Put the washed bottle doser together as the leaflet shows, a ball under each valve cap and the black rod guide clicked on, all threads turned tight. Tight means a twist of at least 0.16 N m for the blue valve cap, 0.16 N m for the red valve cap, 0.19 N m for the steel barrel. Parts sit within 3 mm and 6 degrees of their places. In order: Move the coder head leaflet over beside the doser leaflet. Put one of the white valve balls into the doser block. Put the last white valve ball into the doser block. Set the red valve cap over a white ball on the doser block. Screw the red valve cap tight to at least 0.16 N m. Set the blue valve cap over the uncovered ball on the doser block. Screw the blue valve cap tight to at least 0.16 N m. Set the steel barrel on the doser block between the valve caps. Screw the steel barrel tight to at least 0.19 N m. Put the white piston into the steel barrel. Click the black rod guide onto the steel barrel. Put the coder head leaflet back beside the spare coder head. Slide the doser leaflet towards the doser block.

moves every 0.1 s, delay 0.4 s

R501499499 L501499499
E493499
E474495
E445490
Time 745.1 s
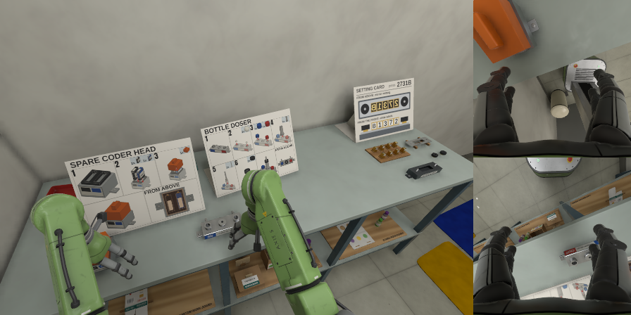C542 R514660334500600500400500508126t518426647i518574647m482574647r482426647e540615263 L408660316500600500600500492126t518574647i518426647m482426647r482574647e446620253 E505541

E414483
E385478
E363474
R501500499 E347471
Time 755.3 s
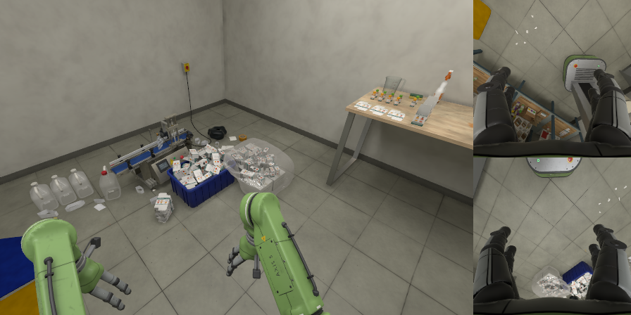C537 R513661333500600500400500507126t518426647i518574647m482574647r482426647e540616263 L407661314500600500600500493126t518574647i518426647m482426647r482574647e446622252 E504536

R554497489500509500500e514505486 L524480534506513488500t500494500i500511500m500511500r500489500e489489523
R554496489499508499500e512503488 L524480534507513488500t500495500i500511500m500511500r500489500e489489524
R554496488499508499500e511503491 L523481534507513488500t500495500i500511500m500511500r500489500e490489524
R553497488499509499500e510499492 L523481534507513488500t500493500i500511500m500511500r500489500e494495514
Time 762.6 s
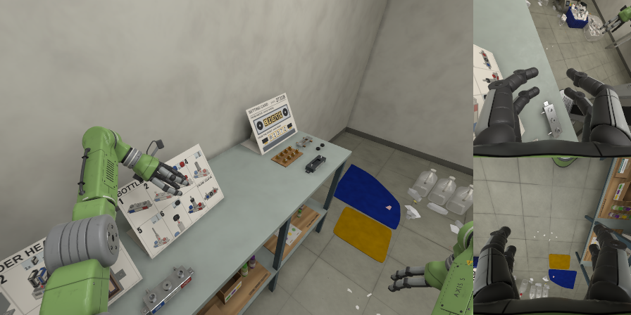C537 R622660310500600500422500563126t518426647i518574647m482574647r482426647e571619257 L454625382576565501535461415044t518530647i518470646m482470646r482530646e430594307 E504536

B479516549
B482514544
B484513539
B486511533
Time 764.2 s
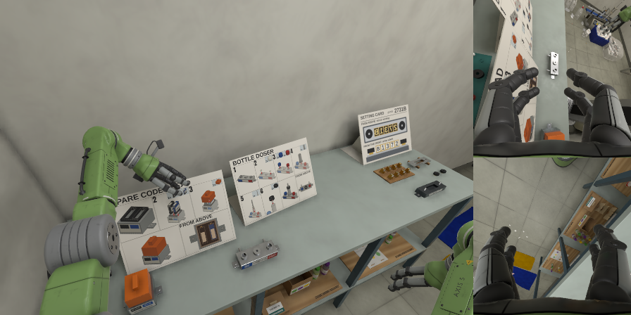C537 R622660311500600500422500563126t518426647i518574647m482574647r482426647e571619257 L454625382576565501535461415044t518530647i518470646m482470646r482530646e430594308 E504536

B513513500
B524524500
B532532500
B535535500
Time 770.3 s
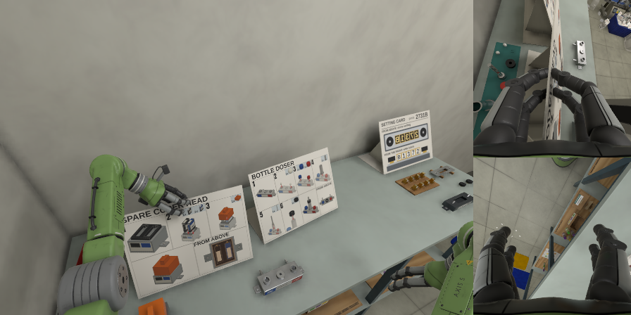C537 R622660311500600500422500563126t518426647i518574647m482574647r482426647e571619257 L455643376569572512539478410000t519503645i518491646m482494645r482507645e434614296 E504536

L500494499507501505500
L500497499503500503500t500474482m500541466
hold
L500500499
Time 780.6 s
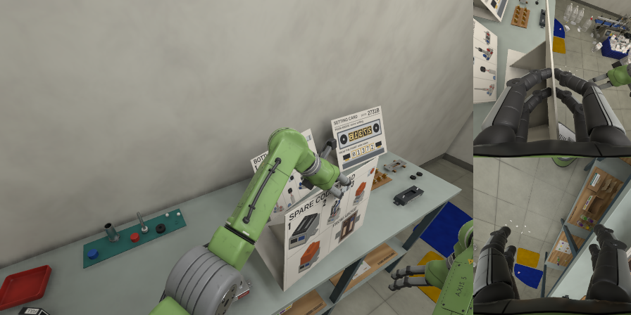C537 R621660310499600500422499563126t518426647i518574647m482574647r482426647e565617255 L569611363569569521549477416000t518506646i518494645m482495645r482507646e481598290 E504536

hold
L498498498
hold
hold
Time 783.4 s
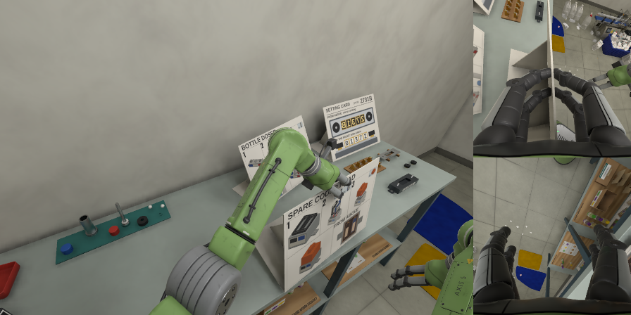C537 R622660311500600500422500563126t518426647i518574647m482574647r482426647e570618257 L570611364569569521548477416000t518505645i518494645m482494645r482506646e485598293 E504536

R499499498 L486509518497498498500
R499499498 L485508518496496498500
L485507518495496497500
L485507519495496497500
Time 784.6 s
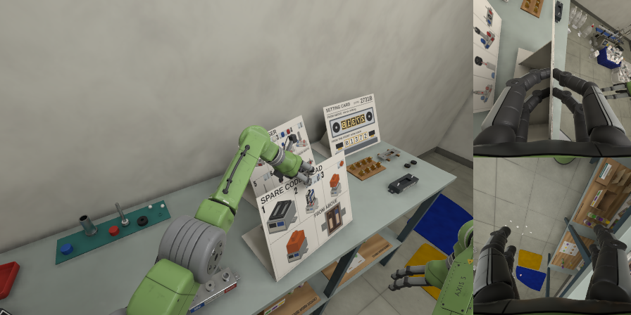C537 R622660310500600500422500563126t518426647i518574647m482574647r482426647e570618257 L556622388572566518554461426000t518505645i518493646m482494645r482506645e479594306 E504536

hold
L498499498
Lm500540471r500460467
hold
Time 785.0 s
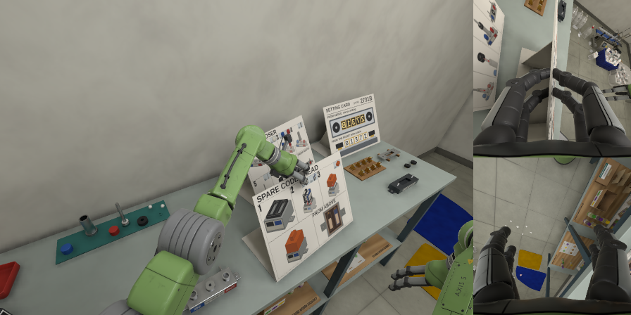C537 R622660310500600500422500563126t518426647i518574647m482574647r482426647e570618257 L554624391572567517556458428000t518505645i518493646m482494646r482506645e479592309 E504536

L499499499
Lt500483491i500523487m500523488r500477486
Lt500501500i500501500m500501500r500499500
Li500499500m500499500r500501500
Lt500501500r500501500
Lt500501499i500499499m500499499r500501499
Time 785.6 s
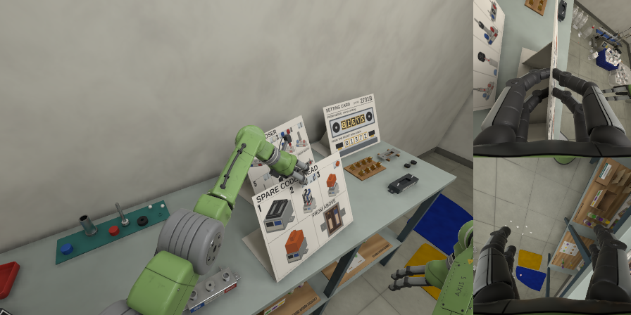C537 R622660311500600500422500563126t518426647i518574647m482574647r482426647e570618257 L554624391572567517556458428000t518505645i518493646m482494646r482506645e479592309 E504536

Lt500502499i500499499m500499499r500502499
Lt500510501i500492500m500491500r500509500
Lt500512501i500488500m500488500r500511501
Lt500509501i500491500m500490500r500510501
Lm500495500
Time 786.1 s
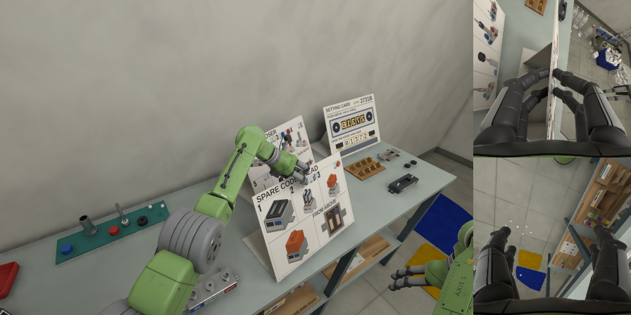C537 R622660310500600500422500563126t518426647i518574647m482574647r482426647e570618257 L554624391572567517556458428002t518508645i518489646m482490646r482509646e479592309 E504536

Lt500502500
hold
hold
hold
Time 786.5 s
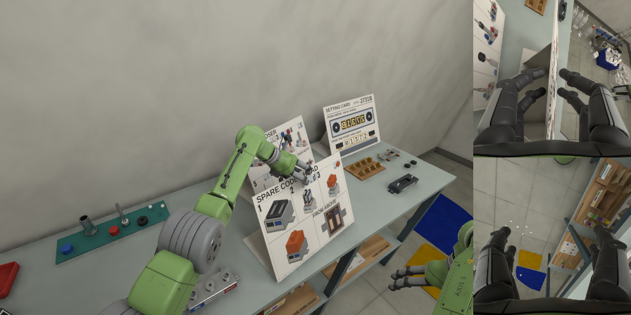C537 R622660311500600500422500563126t518426647i518574647m482574647r482426647e570618257 L554624391572567517556458428024t518519646i518480646m482480646r482519646e479592309 E504536

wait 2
L495496498
L488490497
L482485497
L480484497
L477483497
L474482498500502501500
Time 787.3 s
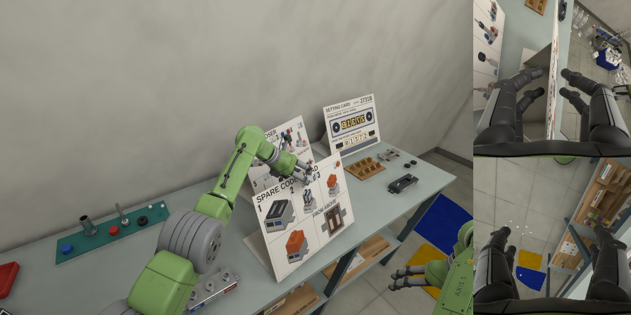C537 R622660311500600500422500563126t518426647i518574647m482574647r482426647e570618257 L553623391572567517556458428026t518521646i518479646m482479646r482521646e477592309 E504536

L467481499502505504500
L459481499503509507500
L453482500504513510500e486481514
L449485502505516513500e486479518
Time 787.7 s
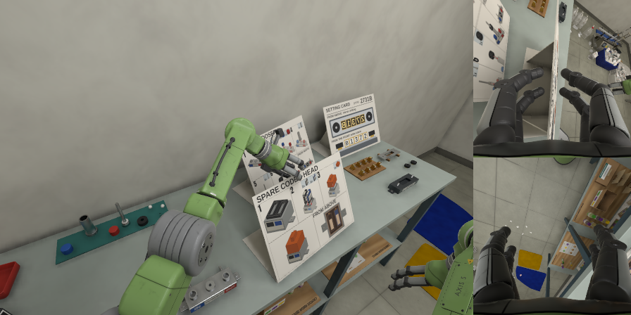C537 R622660311500600500422500563126t518426647i518574647m482574647r482426647e570618257 L544616390572567517556459428026t518521646i518479646m482479646r482521646e473590308 E504536

L448490504505518515500e488477519
L448493504506519517500e489476519
L448498504507520518500e491478517
L449501505507522519500
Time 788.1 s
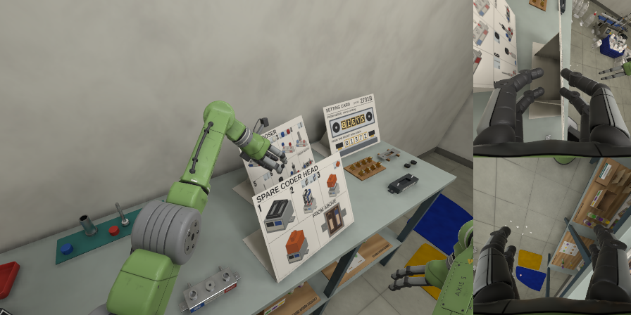C537 R622659311500600500422500563126t518426647i518574647m482574647r482426647e570617257 L526609390566574511549469418026t518521646i518479646m482479646r482521646e466583312 E504536

L449505505507523520500
L449508505508523520500
L450510505508523520500
L451513505508523521500
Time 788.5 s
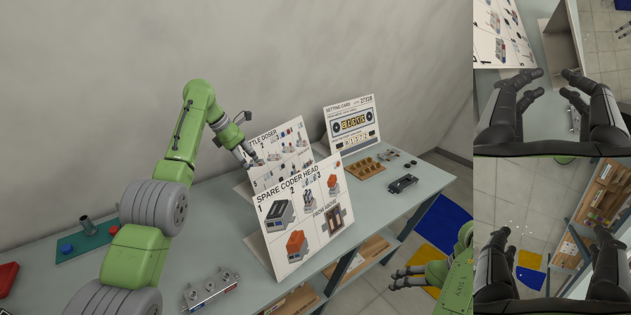C537 R622660310500600500422500563126t518426647i518574647m482574647r482426647e571618257 L506608392550586503531485406026t518521646i518479646m482479646r482521646e463577317 E504536

L452517505508523521500
L454520505508523520500
L455523506508522519500
L456527506508522519500
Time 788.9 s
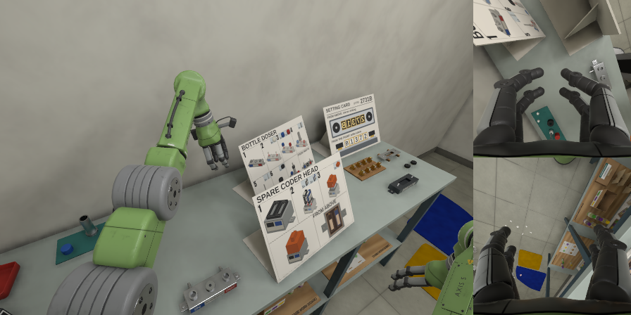C537 R622660310500600500422500563126t518426647i518574647m482574647r482426647e570618257 L484612395524597501499501400026t518521646i518479646m482479646r482521646e460573321 E504536

L459531506507521518500
L462534506507519517500
L464536506507517515500
L467538506506514513500
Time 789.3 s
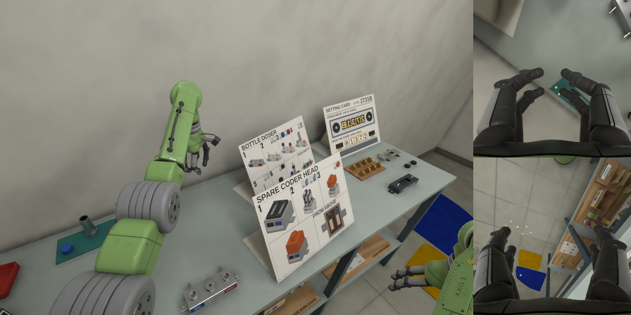C537 R622660310500600500422500563126t518426647i518574647m482574647r482426647e570618257 L463620399497600509465508407026t518521646i518479646m482479646r482521646e458585321 E504536

L474534506505511511500
L481527504504508508500
L489517502502505505500
L496507500
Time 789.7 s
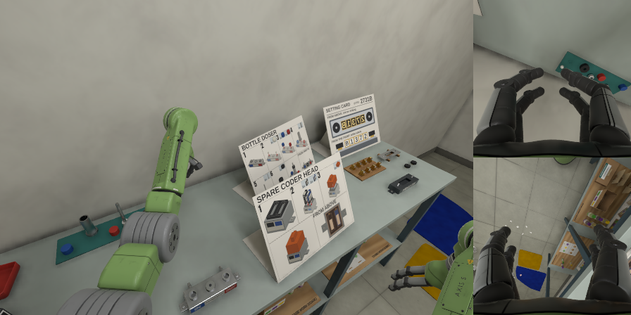C537 R622660310500600500422500563126t518426647i518574647m482574647r482426647e571618257 L446635402478595522438504422026t518521646i518479646m482479646r482521646e455604317 E504536

hold
hold
hold
hold
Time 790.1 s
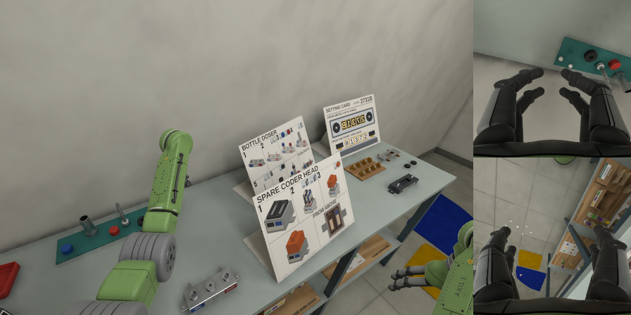C537 R622660310500600500422500563126t518426647i518574647m482574647r482426647e571618257 L437646405471591530428500430026t518521646i518479646m482479646r482521646e453613313 E504536

hold
L501500499
hold
L501500499
hold
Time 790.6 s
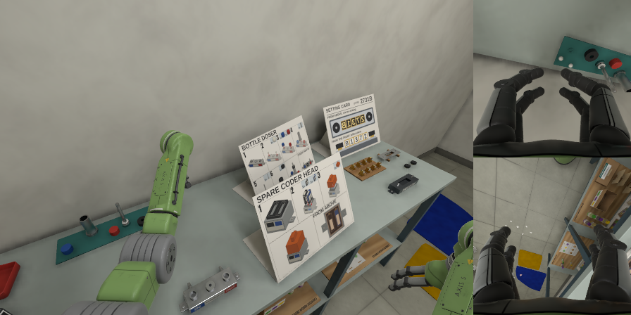C537 R622660311500600500422500563126t518426647i518574647m482574647r482426647e571618257 L437647405470591530428500430026t518521646i518479646m482479646r482521646e453613313 E504536

hold
L488505503502502501500
L477512508504505503500
L470521511505507504500
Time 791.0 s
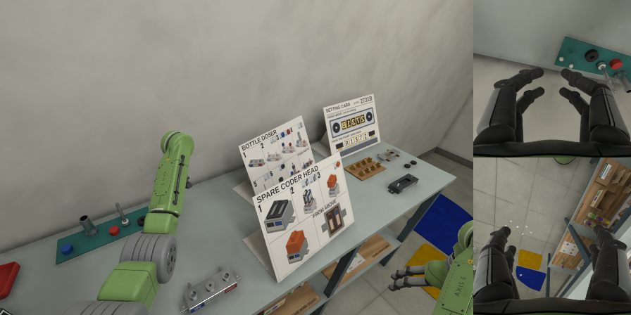C537 R622660311500600500422500563126t518426647i518574647m482574647r482426647e571618257 L438647405470591530428500430026t518521646i518479646m482479646r482521646e453613313 E504536

L468526513506507504500
L470531512506507505500
L474532510507507505500
L483528505506506504500
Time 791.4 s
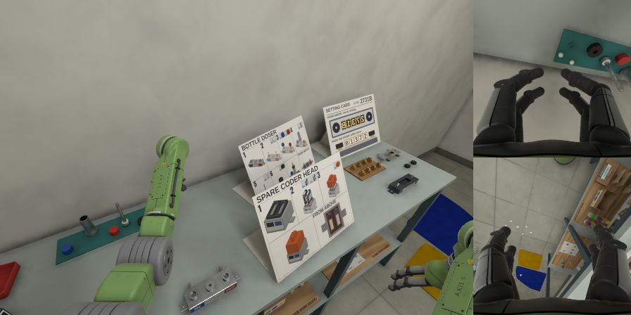C537 R622660311500600500422500563126t518426647i518574647m482574647r482426647e570618257 L432651408469589534425500434026t518521646i518479646m482479646r482521646e451615312 E504536

L492522501504504502500
L497512500502502501500
L499504499
hold
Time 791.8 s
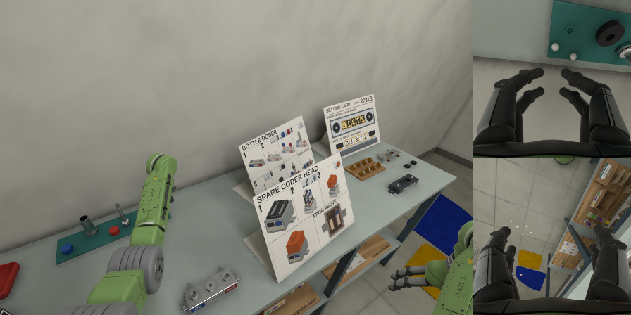C537 R622660310500600500422500563126t518426647i518574647m482574647r482426647e571618257 L420664414468584544419500441026t518521646i518479646m482479646r482521646e446620309 E504536

hold
L499508499t500499500i500501500m500502500r500498500
L499518498i500503500m500503499r500496499
L499522498t500495499i500508498m500508498r500491498
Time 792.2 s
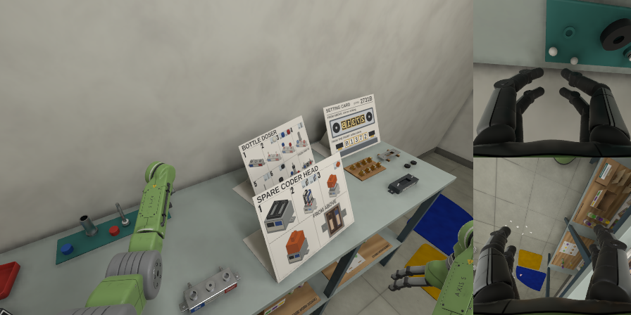C537 R622660311500600500422500563126t518426647i518574647m482574647r482426647e571618257 L419669414468582547417500444026t518521646i518479646m482479646r482521646e445622308 E504536

L500520499t500501500i500499500m500500501r500500501
L500515498t500498499i500503499m500504499r500496499
L500508498t500501501i500498501m500497501r500504501
L500504498i500499501
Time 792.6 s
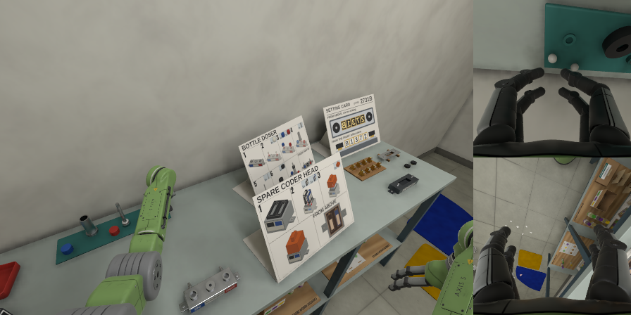C537 R622660311500600500422500563126t518426647i518574647m482574647r482426647e571618257 L419675414468582547417500444021t518519646i518482646m482483645r482517646e445623307 E504536

hold
hold
hold
Lt501501501
